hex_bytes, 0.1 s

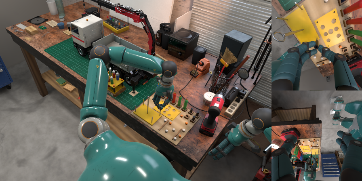R 341 746 478, -25 94 22, -67 0 -74, 110, tips 0 -64 146, 12 63 147, -12 63 147. L 134 810 747, -4 100 1, 95 4 31, 2, tips 0 11 146, 12 -11 147, -12 -5 145. Base. Camera 1735, 0 69 73, 100 0 0

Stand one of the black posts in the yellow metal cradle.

80080080080080080020E8008008008008008008008008008047FE817800800800FFF800800800800800800800800800800800800
